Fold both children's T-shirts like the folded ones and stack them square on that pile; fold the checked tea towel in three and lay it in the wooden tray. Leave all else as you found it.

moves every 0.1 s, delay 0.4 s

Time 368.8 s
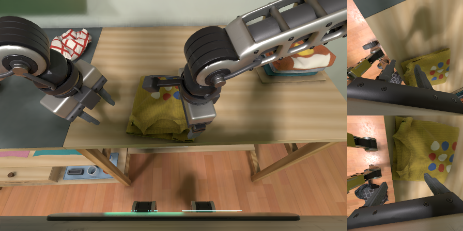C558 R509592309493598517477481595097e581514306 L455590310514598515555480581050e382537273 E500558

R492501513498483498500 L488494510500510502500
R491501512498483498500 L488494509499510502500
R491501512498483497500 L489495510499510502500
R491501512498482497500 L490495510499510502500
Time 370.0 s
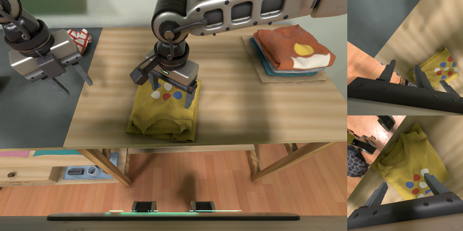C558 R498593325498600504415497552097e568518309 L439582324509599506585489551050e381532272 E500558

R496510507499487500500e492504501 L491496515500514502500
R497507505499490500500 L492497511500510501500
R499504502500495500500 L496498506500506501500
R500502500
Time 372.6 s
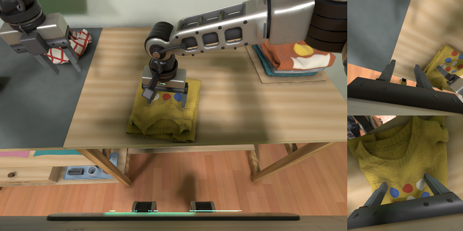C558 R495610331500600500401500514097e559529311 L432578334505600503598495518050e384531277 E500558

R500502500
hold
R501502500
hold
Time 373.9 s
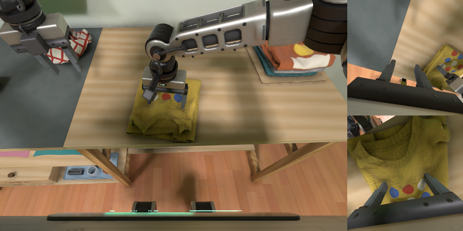C558 R495611331500600500401500515097e559529311 L432578334505600503598495518050e384531277 E500558

R507503507500516500500
R507503507500516500500
R506502507500516500500
R506503507500516499500
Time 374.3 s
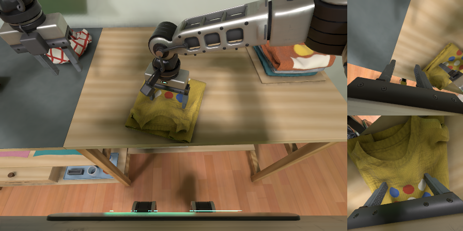C558 R496611333500600500405500533097e560530311 L432578334505600503598495518050e384531277 E500558

R506503507500516499500
R506502506500515500500
R507503507500515500500
R507503507500516500500
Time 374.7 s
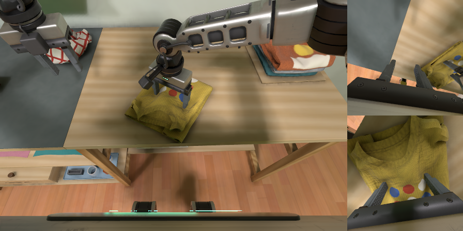C558 R498611336499600500415500553097e561530311 L432578334505600503598495518050e384531277 E500558

R506503507500515500500
R504503505500510500500
hold
hold
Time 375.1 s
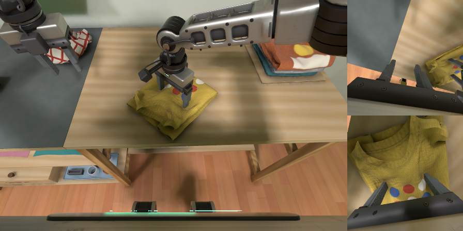C558 R500611339500600500429500570097e562530310 L432578334505600503598495518050e384531277 E500558

hold
hold
hold
hold
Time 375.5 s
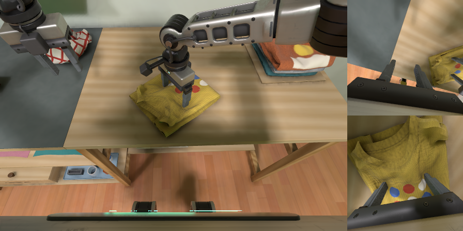C558 R502611340500600500439500579097e562530310 L432578335505600503598495518050e384531277 E500558

hold
R502503501500501500500
R504503501500507500500
R507503501500513500500
R509503501501517499500
R509503501500518499500
R509503501500518500500
R509503501500518500500
R509503501500518500500
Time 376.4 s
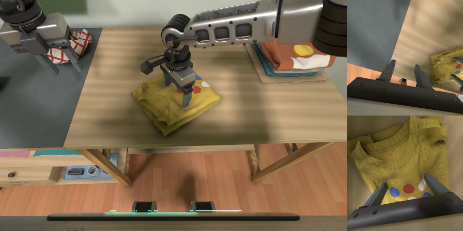C558 R503611341499600500447500585097e564530310 L432578334505600503598495518050e384531277 E500558

R509504501500518500500
R510503501500518500500
R510503501500518499500
R509504501500518499500
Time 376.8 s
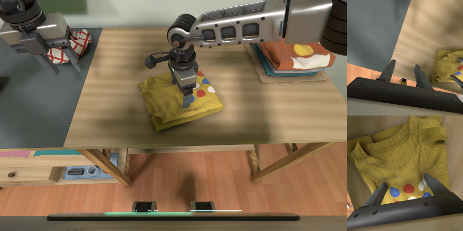C558 R506611341500600500470500595097e566530310 L432578334505600503598495518050e384531277 E500558

R509504501500517500500
R509503501500517500500
R509503501500518500500
R510503501500518499500
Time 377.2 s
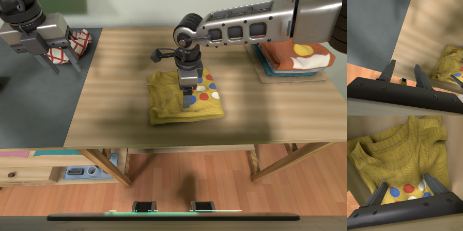C558 R509611342499600500492500600097e569530310 L432578334505600503598495518050e384531277 E500558

R510503501500518499500
R510504501500518500500
R509503502500518500500
R509503501500518499500
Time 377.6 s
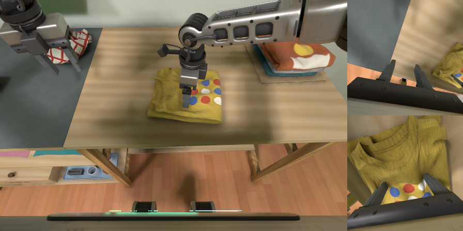C558 R513611342499600500520500598097e572529309 L432578334505600503598495518050e384531277 E500558

R509503501500518499500
R510504501500518500500
R510504502500518500500
R510503501500518499500
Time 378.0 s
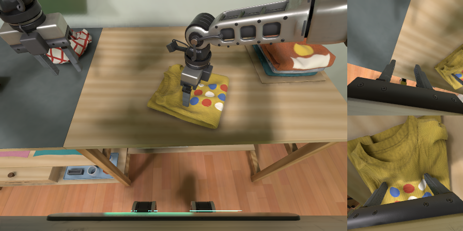C558 R516611343499600500544500590097e574529309 L432578335505600503598495518050e384531278 E500558

R509504501500518499500
R510504501500518500500
R510504501500518500500
R510504501499518499500
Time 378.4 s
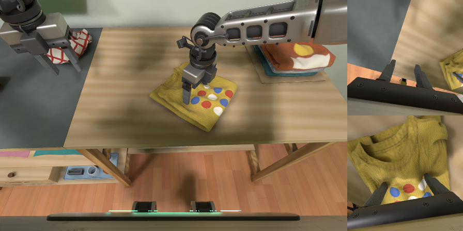C558 R519611343499600500565500576097e577529308 L432578335505600503598495518050e384531278 E500558

R509504501499518499500
R510504501500518499500
R510504501500518500500
R510504501500518500500
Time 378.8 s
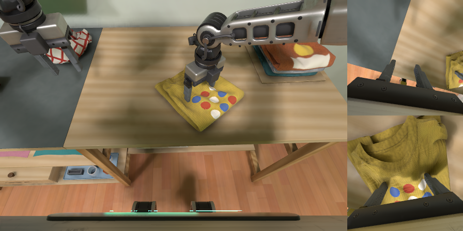C558 R523611344499600501582500557097e580529307 L432578335505600503598495518050e384531278 E500558

R510503501500518499500
R510503501499518499500
R510504501499518500500
R510504501500518500500
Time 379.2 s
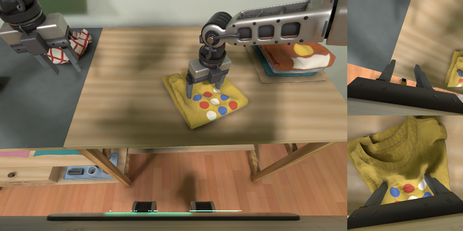C558 R526611344499600500594501535097e582529306 L432578335505600503598495518050e384531278 E500558

R509503500500518499500
R507503500500513499500
hold
hold
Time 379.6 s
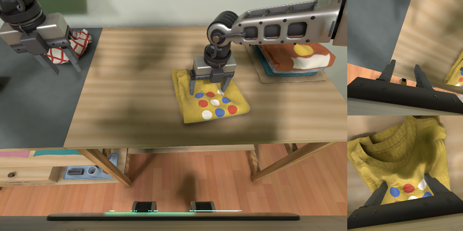C558 R529611345499600500599501510097e584529305 L432578334505600503598495518050e384531277 E500558

hold
hold
hold
hold
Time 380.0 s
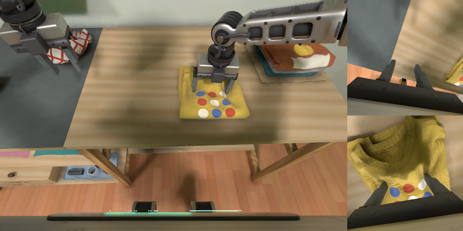C558 R532611345500600501600500493097e586528305 L432578334505600503598495518050e384531277 E500558

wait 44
R501492500499500500493
R502482500
R502471500
R502462501500499502493
R505458504500498505500
R509460505499498506493
R511467506499498505500 L500500500
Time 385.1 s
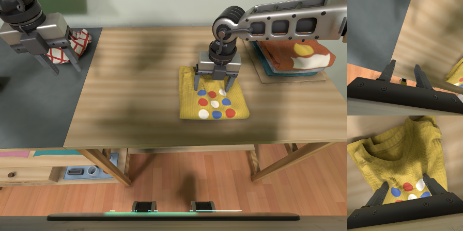C558 R532608345500600500600500493090e586527304 L432578334505600503598495518050e384531277 E500558

R510476506500498504493
R506488504
R502497501500500501493
R500500500
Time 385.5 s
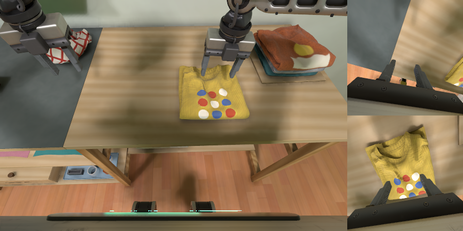C558 R534591346494600499600506495076e592520301 L432578334505600503598495518050e384531277 E500558

R500500500500500500493
hold
E498500
E482500
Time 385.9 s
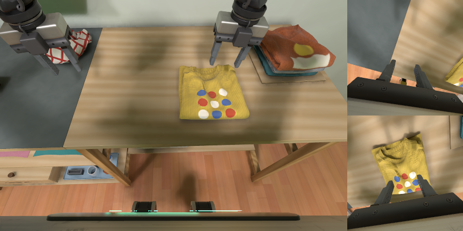C558 R537584347490600499599510497062e595518300 L431578334505600503598495518050e384531277 E500558

E455500
E429500
E419500
E432500
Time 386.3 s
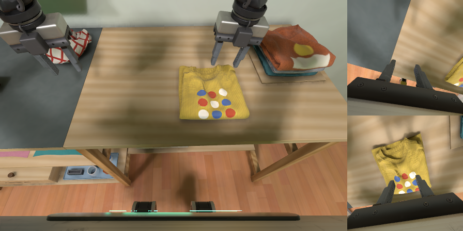C558 R537584348490599499599510497055e595518300 L431578334505600503598495518050e384531277 E500558

hold
hold
hold
hold
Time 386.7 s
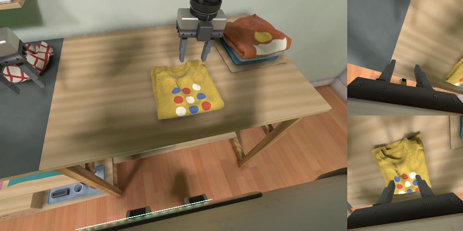C558 R509584353490599497597510521055e576518320 L409578315504600504591495541050e377531248 E486558

hold
hold
hold
B500500498
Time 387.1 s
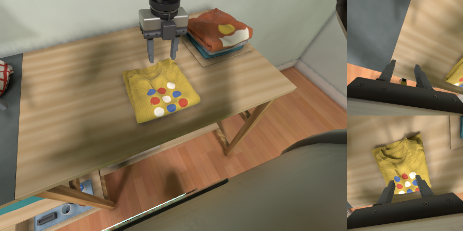C558 R492584353491599496593510534055e563518330 L399578301503600504585495553050e376531230 E478558

B500500493
B500500484
B500500475
B500500466
L501500501 B500500457
R501500500 B500500449
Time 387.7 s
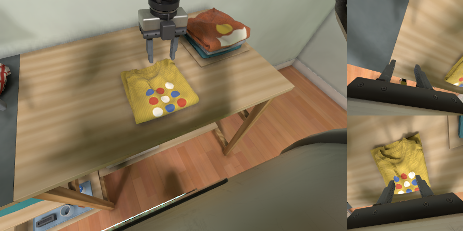C558 R492584353491600496593510535055e563518330 L399578301503600504584495553050e376531230 E478558

B500500443
B500500437
B500500431
B500500426
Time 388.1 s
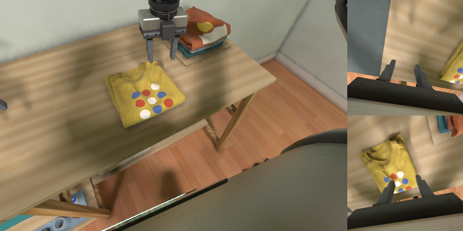C558 R492584353491600496593510535055e561518331 L399578301504600504584495553050e376531228 E478558

R501500500 B500500422
B500500420
L501500501 B500500418
B500500417
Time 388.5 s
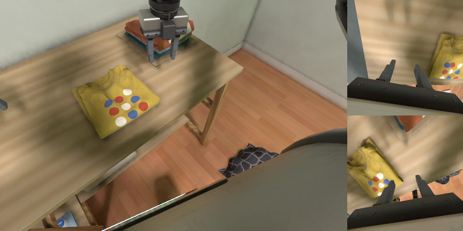C558 R492584353491599496593510535055e561518331 L399578301503600504584495553050e376531227 E478558

L500500500 B500500418
B500500419
B500500422
B500500425
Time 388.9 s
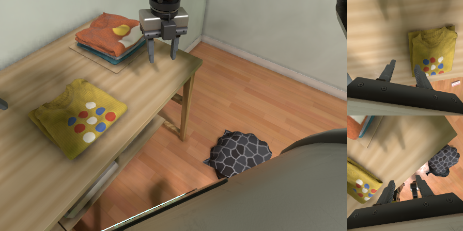C558 R492584353491599496593510535055e560518332 L399578302504600504584495553050e376531227 E478558

B500500429
B500500434
B500500441
R499500500 B500500448
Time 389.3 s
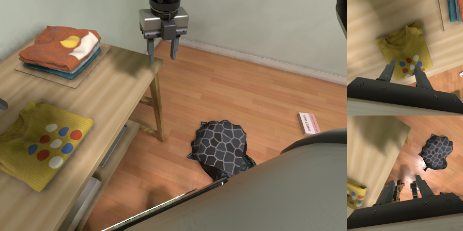C558 R492584353491599496593510535055e561518331 L399578302503600504584495553050e376531227 E478558

L499500499 B500500455
B500500463
B500500472
B500500481
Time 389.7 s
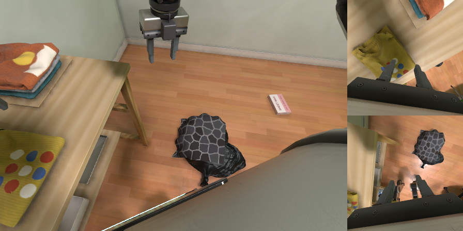C558 R492584353491599496593510535055e562518331 L399578301503600504584495553050e376531228 E478558

R499500500 B500500490
L499500499 B504500497
R499500500 B516500500
B533500500
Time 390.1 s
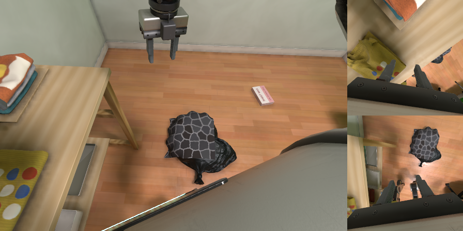C558 R492584353491599496593510535055e563518330 L399578301503600504584495553050e376531230 E478558

B546500500
B550500500
B546500500
B536500500
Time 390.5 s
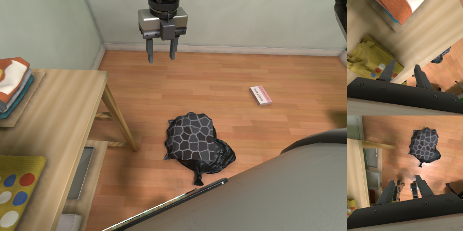C558 R491584353491599496593510535055e564518329 L398578301503600505584495553050e376531229 E478558

B519500500
B505500503
B500500510
B503500521
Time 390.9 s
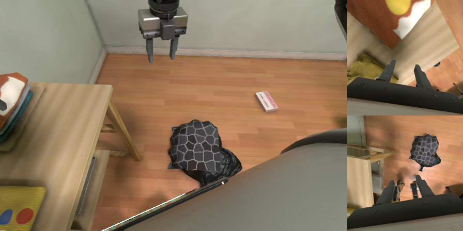C558 R492584353491599496593510535055e563518330 L399578301503600504584495553050e376531230 E478558

R498501501 B506500533
L499501500 B509500543
B511501551
B513501559
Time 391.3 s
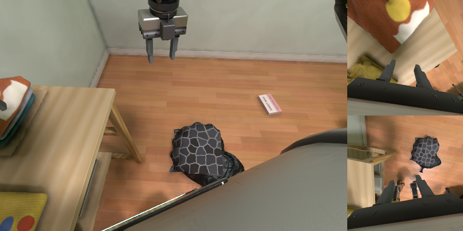C558 R491584353491599496593510535055e564518330 L398578301503600504584495553050e376531231 E478558

B515501566
R499500500 L499500499 B516501572
B516501576
L500500499500499500500 B516501579
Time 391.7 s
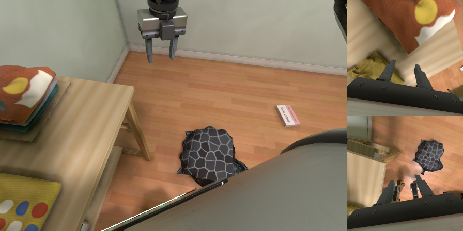C558 R491584353491599496593510535055e565518328 L398578301503600504584495553050e376531232 E478558

L500500500 B516501580
B516501580
B516501578
B516501575
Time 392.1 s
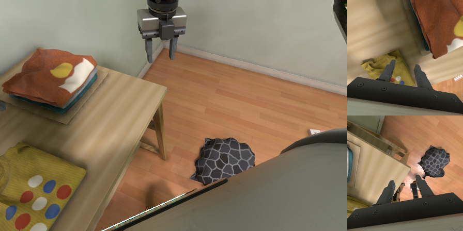C558 R491584353491599496593510535055e566518327 L398578301503600504584495554050e376531233 E478558

B515501570
B513501564
B512501556
L501500500 B510500548
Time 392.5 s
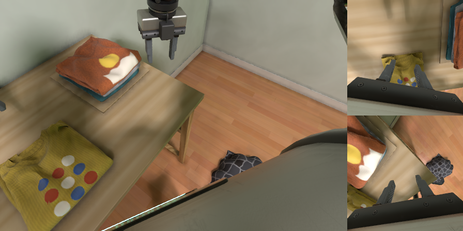C558 R491584353491600496593510535055e566518327 L398578301503600504584495554050e376531232 E478558

R501500500 B508500538
B506500528
L501499500500501500500 B504500518
hold
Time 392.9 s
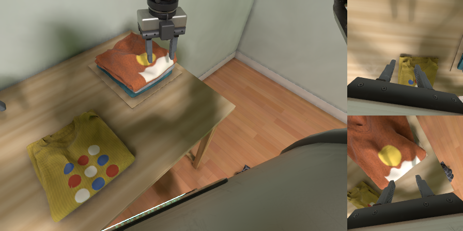C558 R491584353491600496593510535055e565518328 L398578301503600504584495554050e376531231 E478558

R502500500 L501499501
hold
hold
hold
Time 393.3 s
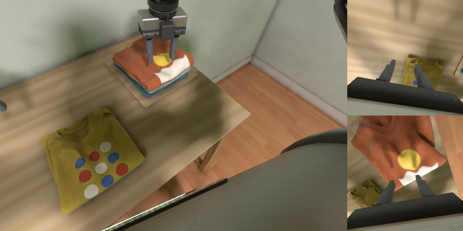C558 R491584353491600496593510535055e563518330 L399578301504600504584495553050e376531230 E478558

R490500491500499501493 L502501499501500500496
R479500482501497501500 L505502498501499500500
R469500473501496502495 L507505496502498500500
R464500469502495502500 L510507495502499499500
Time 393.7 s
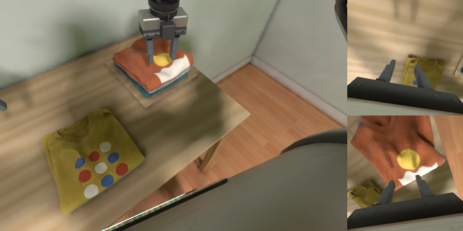C558 R492584353491599496593510535055e563518330 L399578301503600504584495553050e376531230 E478558

R463500467502495502500 L512510493502499499500
R464500468501495503500 L513513493502498499500
R467501470501494503500 L514515493503498500500
R469502473502494503500 L514516492503498500500
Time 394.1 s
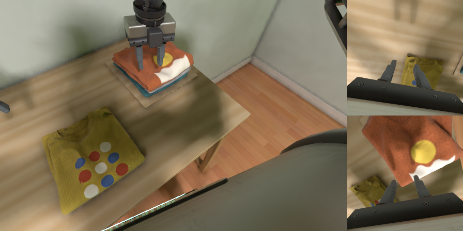C558 R484584346489599496592511538045e559518330 L401579300503600506584494554046e376532229 E478558

R471505474502494503500 L515517491503499499500
R473510476502493503500 L516520492503499499500
R476522478503492503500e477509497 L517524492504498500500
R479534480504492503500e476512496 L518526491505498500500
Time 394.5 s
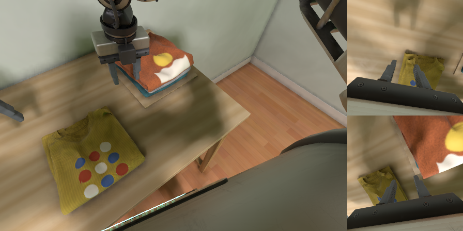C558 R467584331486599498587514547045e547518331 L407585297504599510582491556046e375533226 E478558

R484535484503493502500e482516497 L516524491505499500500
R489528489502495502500e486514497 L512519494504499499500
R494516495e494508499 L507511497
hold
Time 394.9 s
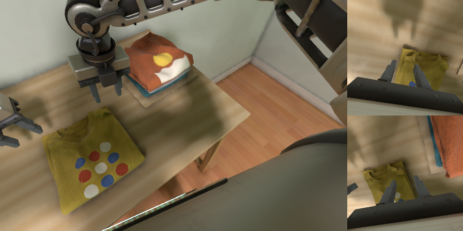C558 R456591321482598500581515556045e537520330 L414595293504599516581487558046e375536223 E478558

R500499500
hold
R500501500 L499501500
R500506500 L499506500
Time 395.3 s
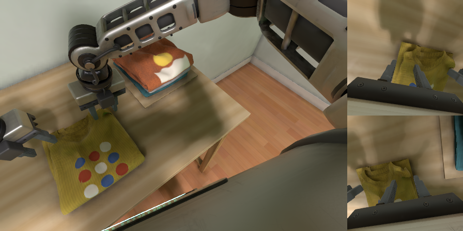C558 R452601316480598501577515561045e530526328 L418601291505598520580484558046e375539221 E478558

R500512499 L500512499500500501500
R499514499500499500500 L501515499
R499515499 L500515500
R499515499 L500514500
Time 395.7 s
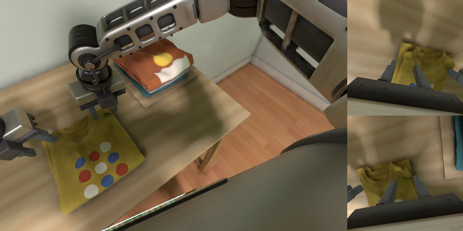C558 R451602316479598501578515561045e531526328 L418602291505598520580484558046e375539221 E478558

R499514499 L500513500
R500508499 L500509500
hold
hold
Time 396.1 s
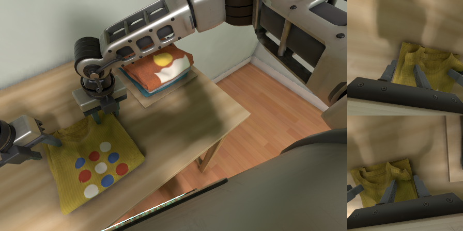C558 R451608316479598501577515562045e530529328 L418608291504598520580485558046e376541221 E478558

hold
hold
hold
R500501500
R499502500 L500501500
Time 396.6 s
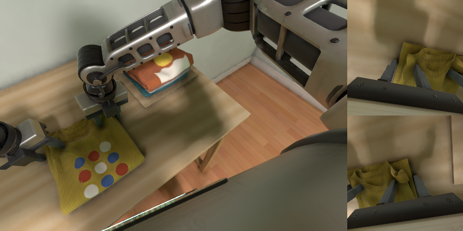C558 R451610316479598501577515562046e529531328 L418611291504598521580485558046e376543221 E478558

R499503500
R499504500 L500502500
R499504500 L500502500
R499504500
R500504500 L500502500
hold
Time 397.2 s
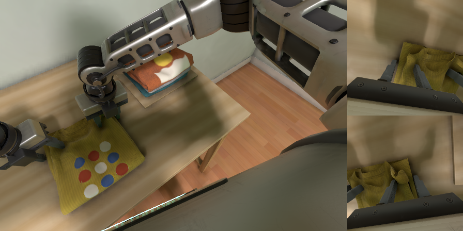C558 R451611316479598501577515562045e529532328 L418611291504598521580485558046e376543221 E478558

hold
L499502501
R500503500
hold
